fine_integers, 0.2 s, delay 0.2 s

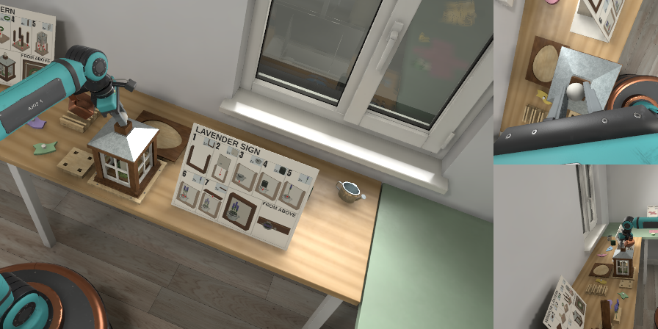R 557 -157 1039, 21 -26 -94, -89 -45 -7, 29. Base. Camera -251 -643 1953, 65 7 -76, 27 -95 15
55738,-15730,103910,25424,-15779,4867,2928,0,0,0

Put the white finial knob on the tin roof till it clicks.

55710,-15712,103475,25421,-15779,4878,0,9,22,-1
